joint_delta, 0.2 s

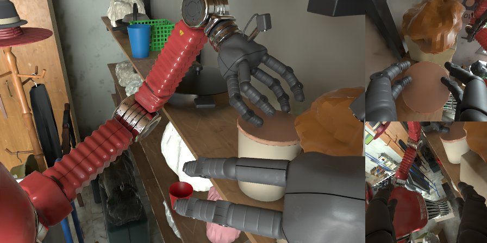R joints 107 33 -41 91 -49 97 -66, 340 -71 1744, -10 75 -65, 87 -25 -42, 126, tips 18 -74 147, 18 74 147, -18 74 147, -18 -74 147. L joints 104 34 -41 78 -72 95 -100, 510 124 1739, 28 -76 -59, -94 -34 0, 70, tips 18 45 147, 18 -41 147, -18 -40 147, -18 41 147. Torso joints 740. Camera 199 -243 1961, 30 82 -49, 94 -34 0

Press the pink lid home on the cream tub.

L500500500500500500500498t500497499i500500500m500498500r500500500
